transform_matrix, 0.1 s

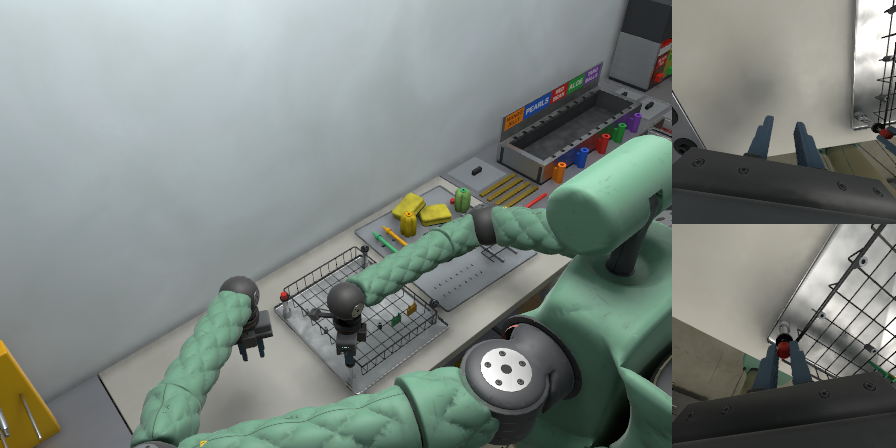R 544 205 916, 0 0 -100, 72 -70 0, 17. L 651 414 997, 1 0 -100, -41 -91 -1, 30. Base. Camera -216 740 2171, 62 -43 -66, -61 -79 -6
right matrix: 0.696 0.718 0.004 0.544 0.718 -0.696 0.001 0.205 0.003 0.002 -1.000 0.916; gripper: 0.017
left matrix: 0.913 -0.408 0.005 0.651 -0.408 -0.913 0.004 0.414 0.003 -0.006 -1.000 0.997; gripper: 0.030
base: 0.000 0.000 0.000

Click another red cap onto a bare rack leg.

right matrix: 0.696 0.718 0.004 0.544 0.718 -0.696 0.000 0.205 0.003 0.003 -1.000 0.907; gripper: 0.000
